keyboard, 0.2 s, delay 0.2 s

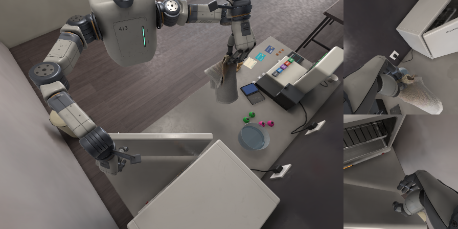R -146 627 136, 18 83 52, -29 55 -78, 31, tips 15 24 124, 21 70 125, 4 71 126, -13 71 122, -27 73 109. L 250 467 472, 0 100 0, -36 -1 93, 0, tips 16 -37 124, 22 -51 126, 3 -48 124, -12 -47 122, -28 -49 110. Camera 929, 5 89 44, 100 -5 0

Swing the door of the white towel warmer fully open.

R> d2 f2 w21 e1
